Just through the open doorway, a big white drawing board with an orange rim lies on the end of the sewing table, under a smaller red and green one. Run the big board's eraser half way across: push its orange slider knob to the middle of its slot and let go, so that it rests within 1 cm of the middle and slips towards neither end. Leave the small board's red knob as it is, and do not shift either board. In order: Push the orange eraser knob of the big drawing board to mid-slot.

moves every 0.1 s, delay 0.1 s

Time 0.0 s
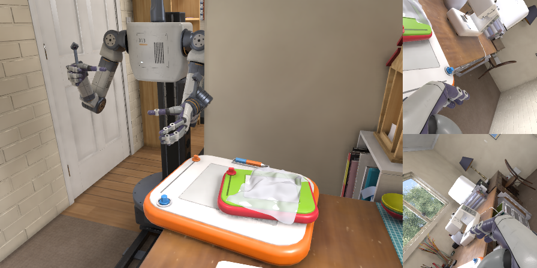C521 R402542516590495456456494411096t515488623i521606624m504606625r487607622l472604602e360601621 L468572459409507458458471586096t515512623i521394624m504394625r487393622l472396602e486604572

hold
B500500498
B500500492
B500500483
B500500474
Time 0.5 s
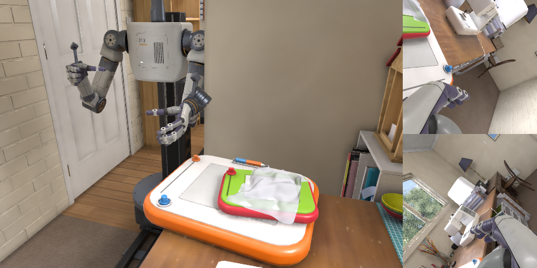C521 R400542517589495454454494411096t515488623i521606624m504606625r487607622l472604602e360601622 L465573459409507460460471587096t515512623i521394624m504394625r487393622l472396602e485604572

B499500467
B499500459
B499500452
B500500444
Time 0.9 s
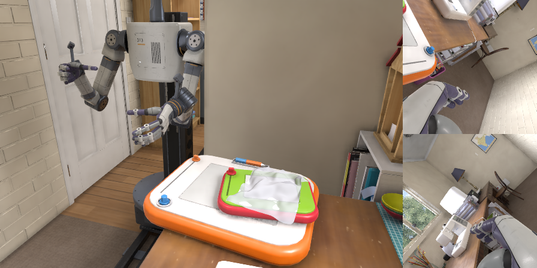C521 R388542524583495445445494417096t515488623i521606624m504606625r487607622l472604602e360601631 L447572459405507470470471591096t515512623i521394624m504394625r487393622l472396602e479604569

B500500439
B499500434
B499500429
B499500425
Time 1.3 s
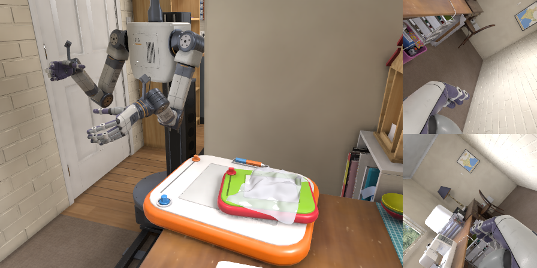C521 R367542541569495428428494431096t515488623i521606624m504606625r487607622l472604602e363601654 L409573465401507492490471595096t515512623i521394624m504394625r487393622l472396602e464604565

B499499422
B499499419
B499500419
B499500419
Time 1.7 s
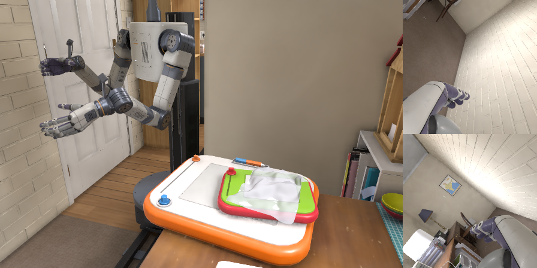C521 R349542562552495415415494448096t515488623i521606624m504606625r487607622l472604602e368601671 L375573479401507513511471595096t515512623i521394624m504394625r487393622l472396602e452604565

B500500419
B500499420
B499499422
B499500424
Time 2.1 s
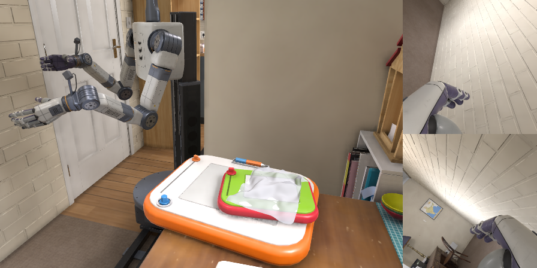C521 R335542594527495404404494473096t515488623i521606624m504606625r487607622l472604602e385601695 L337573507408507539536471589096t515512623i521394624m504394625r487393622l472396602e433604569

B500500428
B500500433
B500500439
B500499445
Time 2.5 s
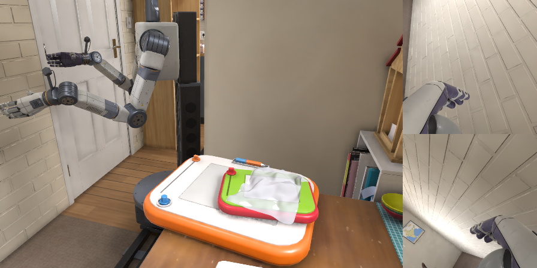C521 R330542619507495400400494493096t515488623i521606624m504606625r487607622l472604602e399601709 L314573534418507557553471579096t515512623i521394624m504394625r487393622l472396602e420604575

B500499451
B500500458
B500500466
B500500474
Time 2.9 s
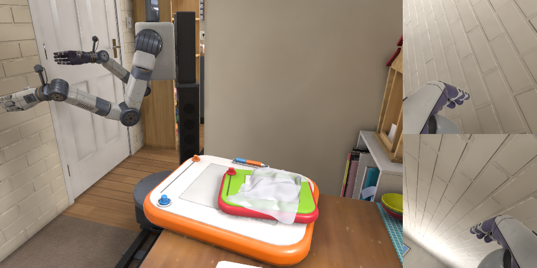C521 R329542635495495400400494505096t515488623i521606624m504606625r487607622l472604602e408601714 L303572552426507567563471572096t515512623i521394624m504394625r487393622l472396602e414604579

B499500482
B500500490
hold
hold
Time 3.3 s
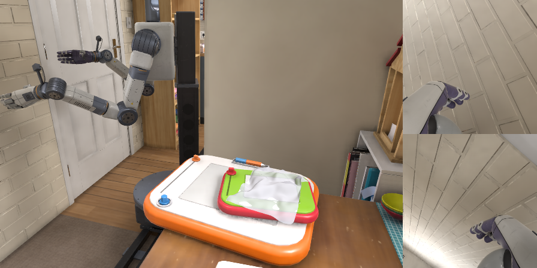C521 R330542641490495401401494510096t515488623i521606624m504606625r487607622l472604602e413601717 L300572559429507570566471569096t515512623i521394624m504394625r487393622l472396602e411604582

hold
hold
hold
hold
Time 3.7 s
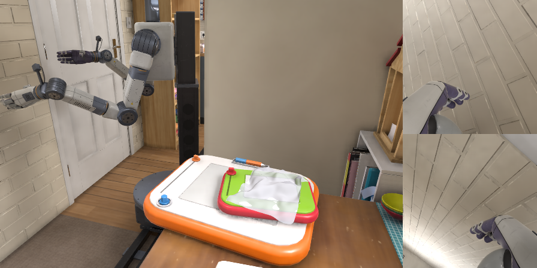C521 R330542640491495401401494510096t515488623i521606624m504606625r487607622l472604602e413601717 L300572559429507570566471569096t515512623i521394624m504394625r487393622l472396602e411604582

hold
hold
hold
Lt517491502i501493497m500497500
Lt548461497i502480490m500484497r499493498l499498499
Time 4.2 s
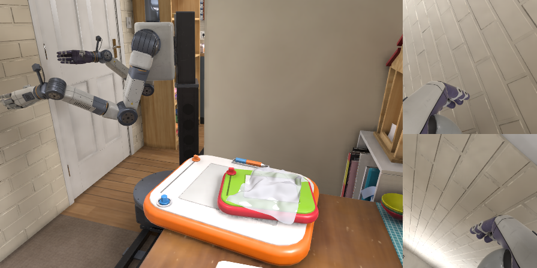C521 R330542640490495401401494510096t515488623i521606624m504606625r487607622l472604602e413601717 L300572559429507570566471569096t519510624i521393624m504393625r487393622l472396602e411604582

Lt559431479i504471482m500471491r498479491l496494496
Lt536413459i505470476m500463482r497474486l492488490
Lt497423456m501471481r496474481l491486488
Lt481453471m501486489r497484486l492487487
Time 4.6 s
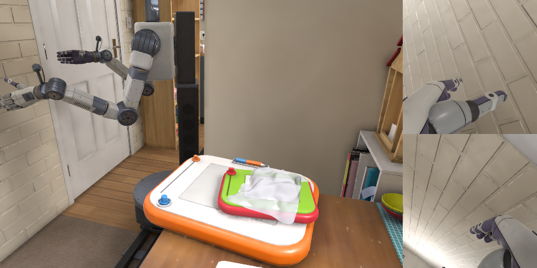C521 R330542640490495401401494510096t515488623i521606624m504606625r487607622l472604602e413601717 L300572559429507570566471569047t576419588i526361603m504353609r484366607l465386595e411604582

Lt484480488i500497496m500494494r499494495l496495494
Lt492496500i497507507m499505504r500501502l498498497
Lt495512508i491537523m499539520r501522515l500507506
Lt488527512i492569525m500588509r504573513l505540515
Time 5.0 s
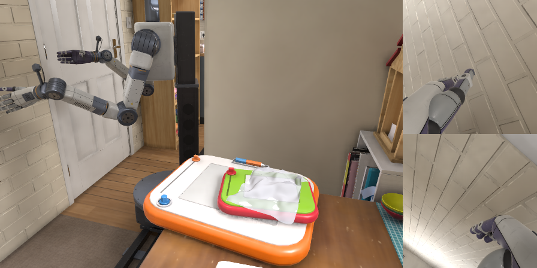C521 R330542640490495401401494510096t515488623i521606624m504606625r487607622l472604602e413601717 L300572559429507570566471569021t558402581i522372612m504361614r483365607l461383592e411604582

Lt477540507i496577513m502593470r506594477l513572495
Lt469542496i499550501m503561454r506570450l515568464
Li499521497m502520467r503526455l504536456
Lt488516494i499505499l505507476
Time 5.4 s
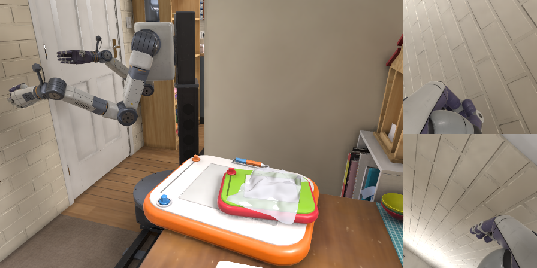C521 R330542640490495401401494510096t515488623i521606624m504606625r487607622l472604602e413601717 L300572559429507570566471569000t528450584i517446626m506455581r490460572l475462569e411604582

Lt496505498m500501493r500500494l503500494
L501499498t497503498i501506498l501499496
L509496490498500499500e508504479
L519493480496500498500t498501499e518507457
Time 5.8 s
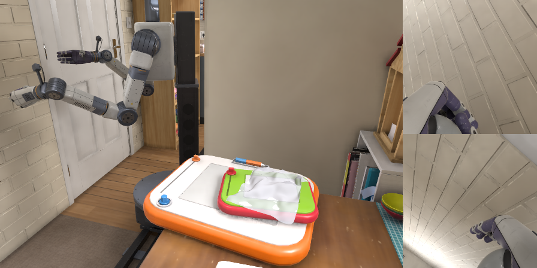C521 R329542641490495401401494510096t515488623i521606624m504606625r487607622l472604602e413601717 L300572558429507570566471569000t522455581i517450625m506456575r490460567l477461561e411604582

L529490470495500496500i500502500e527506440
L535487464494500496500i500500501e534500429
L538487462493500496500e535494435
L539488463493500496500
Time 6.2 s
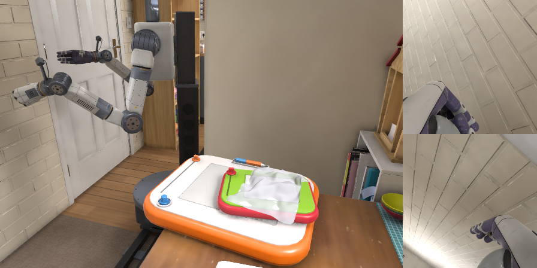C521 R330542640491495401401494510096t515488623i521606624m504606625r487607622l472604602e413601717 L316567542429518568564474573000t521456580i517453624m506456574r490460567l477461559e426605551

L539489465494499496500i500501500
L540490466494498496500i500500501
L542490465493497496500i500501500e527492478
L542491466493497496500e527493483
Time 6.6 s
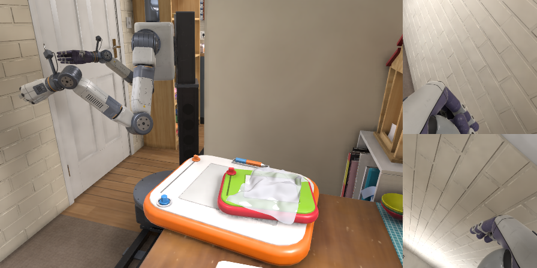C521 R329542640491495401401494510096t515488623i521606624m504606625r487607622l472604602e413601717 L331564529429528564560477576000t521456580i517452625m506456574r490460567l477461559e435602541

L542493467494496496500e528493487
L544494468494495497500i500499500e530494491
L545495469494495497500e530495495
L546497470494494497500e529495499
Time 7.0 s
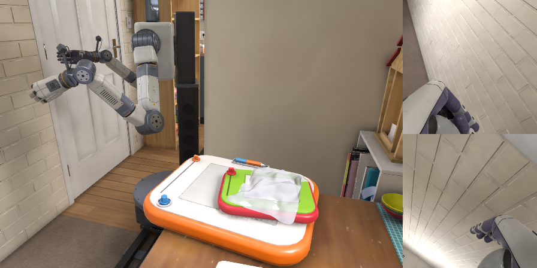C521 R330542640491495401401494510096t515488623i521606624m504606625r487607622l472604602e413601717 L352561512426539555553482583000t521456580i518454624m506456574r490460567l477461559e451599535

L546498472494493497500e528496503
L547499473494493497500i499498501e527497506
L548500474495492497500e526498510
L548501475495491497500e524499513
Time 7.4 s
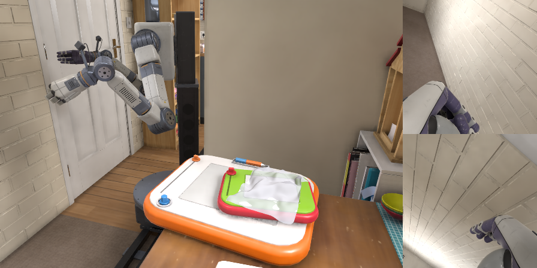C521 R330542640491495401401494510096t515488623i521606624m504606625r487607622l472604602e413601717 L370560501423546545544487589000t521456580i517453624m506456574r490460567l477461559e460598536

L549503477495490497500e523500516
L550505478496490497500e523500519
L550505480496489497500e522500521
L550506481496488497500e519500522
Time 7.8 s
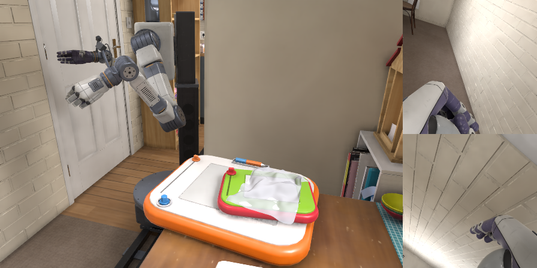C521 R330542640491495401401494510096t515488623i521606624m504606625r487607622l472604602e413601717 L394562489419552527527493596000t521456580i517452625m506456574r490460567l477461559e473597545

L551508483497488497500e517501524
L551509484497488497500e513502524
L551510485497487497500e505505524
L551511486497486497500e504505524
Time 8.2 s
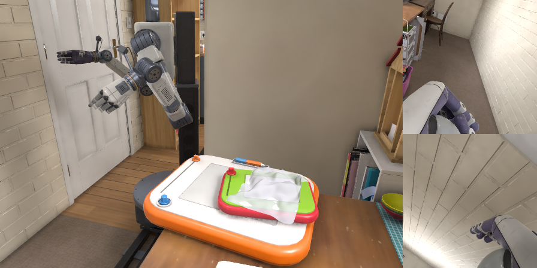C521 R330542640491495401401494510096t515488623i521606624m504606625r487607622l472604602e413601717 L417566481418557509509497600000t521456580i517452625m506456574r490460566l477461559e478598555

L551512488498485497500e506502525
L551513490498485497500e507501525
L551514491498485497500e505500525
L551515492499484496500e504500524
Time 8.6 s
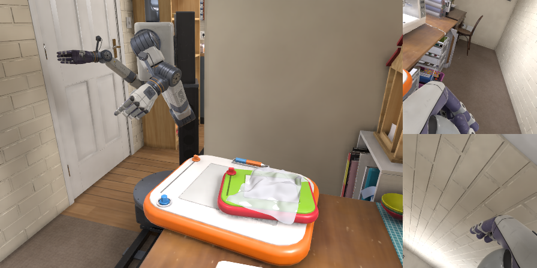C521 R330542640491495401401494510096t515488623i521606624m504606625r487607622l472604602e413601717 L439571476421560489486500599000t521456580i517452625m506456574r490460566l477461559e481599566

L551516494499483496500e502500523
L550516495499484496500e497503520
L550517496500484496500e485508511
L550518497500483496500e475512504
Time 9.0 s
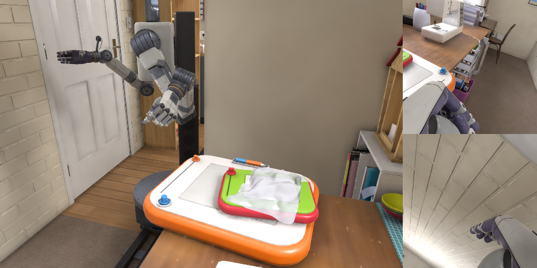C521 R330542640490495401401494510096t515488623i521606624m504606625r487607622l472604602e413601717 L460578473428564472465502594000t521456580i517452625m506456574r490460566l477461559e481600573

L548520498501482495500e473512501
L548520499501482495500e475510498
L549521500501482495500e479508498
L547521501502482495500e487505501
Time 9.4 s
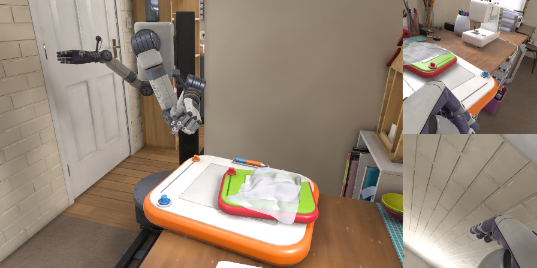C521 R330542640490495401401494510096t515488623i521606624m504606625r487607622l472604602e413601717 L484587471444569454440505580000t521456580i517452625m506456574r490460566l477461559e469605574

L542519501502483495500e489504500
L535516502502486496500e488504497
L525512501501490497500e491502497
L516509500501493497500e495501499
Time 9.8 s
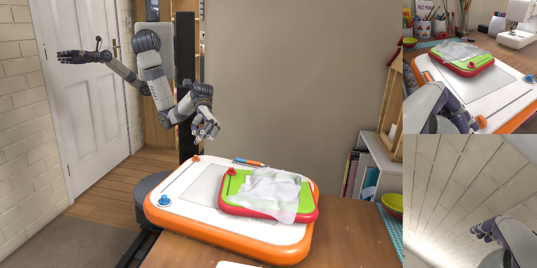C521 R330542640490495401401494510096t515488623i521606624m504606625r487607622l472604602e413601717 L499594472457573446426506567000t521456580i517452625m506456574r490460566l477461559e466606574

L509504500501496498500
hold
hold
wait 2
L498507496
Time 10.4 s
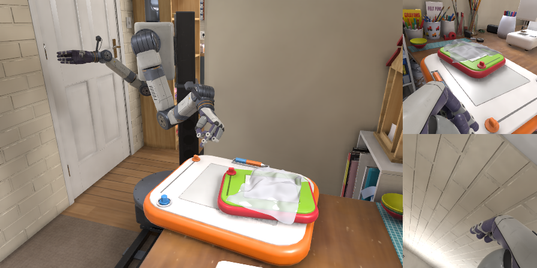C521 R330542640490495401401494510096t515488623i521606624m504606625r487607622l472604602e413601717 L503596472462574445423507563000t521456580i517452625m506456574r490460566l477461559e465606573

L496513492499499500500
L495513489
L493509486
L493505484e494501487
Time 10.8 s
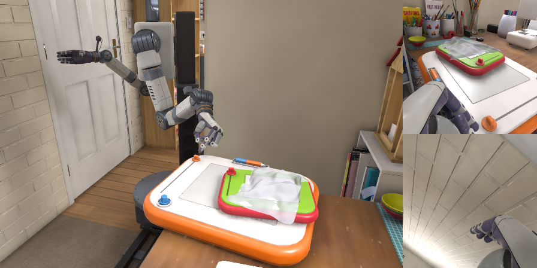C521 R330542640490495401401494510096t515488623i521606624m504606625r487607622l472604602e413601717 L501600469462574444423508563000t521456580i517452625m506456574r490460566l477461559e462607573

L492502483e495501484
L490501479500502501500e498499483
L488500475499503501500e500498482
L488500473499504501500e501497481
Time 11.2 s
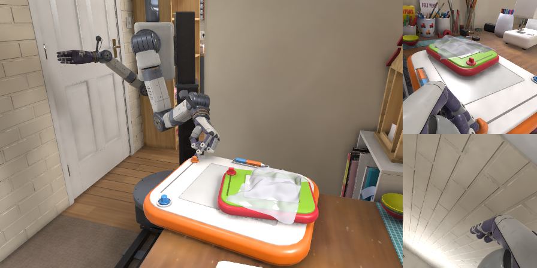C521 R330542640490495401401494510096t515488623i521606624m504606625r487607622l472604602e413601717 L497601460460573445424507564000t521456580i517452625m506456574r490460566l477461559e461607565

L488500474499504501500e502497481
L488500473498505501500e502496481
L489500474498505501500e502496482
L490500478499504501500e502496485
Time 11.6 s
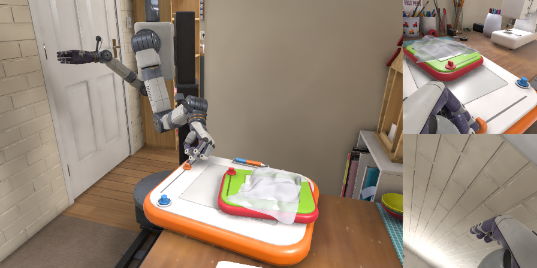C521 R330542640490495401401494510096t515488623i521606624m504606625r487607622l472604602e413601717 L492601448455571446428508569000t521456580i517452624m506456574r490460566l477461559e462605557

L492500483499503501500
L495500489
L497500493499501500500e506498498
L498500496e507499501
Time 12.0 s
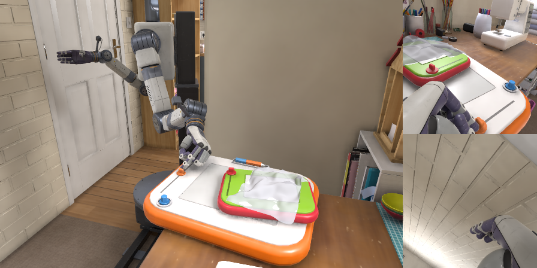C521 R330542640491495401401494510096t515488623i521606624m504606625r487607622l472604602e413601717 L489601442452570447431507572000t521456580i517452624m506456574r490460566l477461559e462604553

Le503499501
hold
hold
L503498506
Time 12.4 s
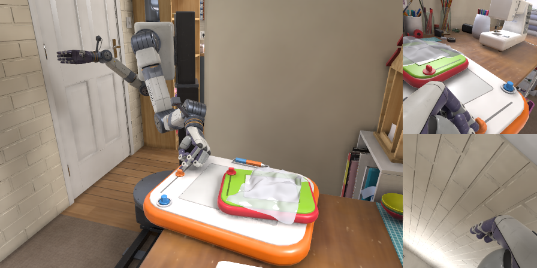C521 R330542640490495401401494510096t515488623i521606624m504606625r487607622l472604602e413601717 L488601441452570447431508572000t521456580i517453624m506456574r490460566l477461559e464604554

L506495512
L508485517
L510475520e510499506
L510468521e512497503
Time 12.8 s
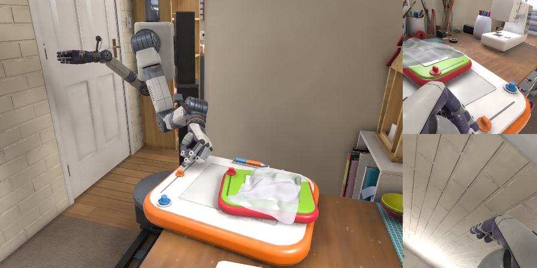C521 R330542640490495401401494510096t515488623i521606624m504606625r487607622l472604602e413601717 L491597446453570447431508572000t521456580i517452624m506456574r490460566l477461559e467604557

L509465519e515495501
L507469516e515494499
L505477511e511495498
L503488505
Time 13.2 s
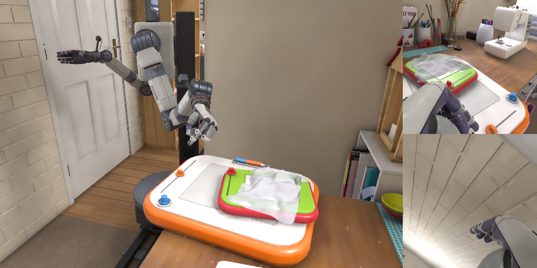C521 R330542640490495401401494510096t515488623i521606624m504606625r487607622l472604602e413601717 L494584453453570447431508572000t521456580i517452624m506456574r490460566l477461559e472602557

hold
hold
hold
hold
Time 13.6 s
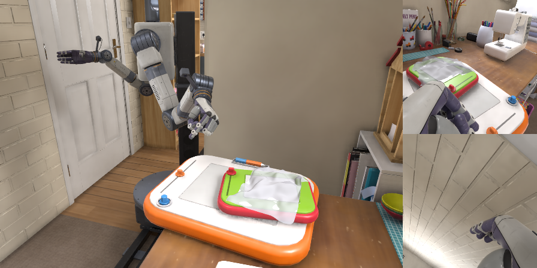C521 R330542640490495401401494510096t515488623i521606624m504606625r487607622l472604602e413601717 L495581455452570447431508572000t521456580i517452624m506456574r490460566l477461559e473601557

hold
hold
hold
hold
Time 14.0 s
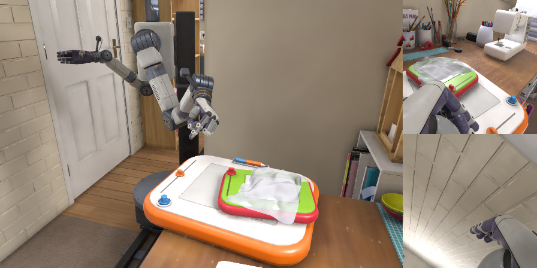C521 R330542640490495401401494510096t515488623i521606624m504606625r487607622l472604602e413601717 L495581455452570447431508572000t521456580i517452624m506456574r490460566l477461559e473601557

hold
hold
hold
hold
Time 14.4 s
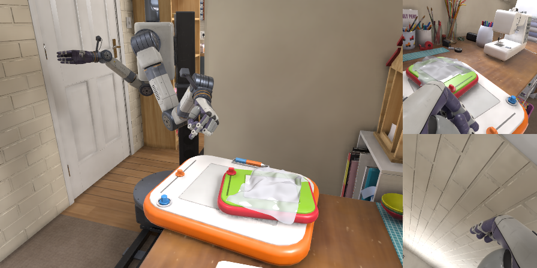C521 R330542640490495401401494510096t515488623i521606624m504606625r487607622l472604602e413601717 L495581455452570447431508572000t521456580i517452624m506456574r490460566l477461559e473601557

done
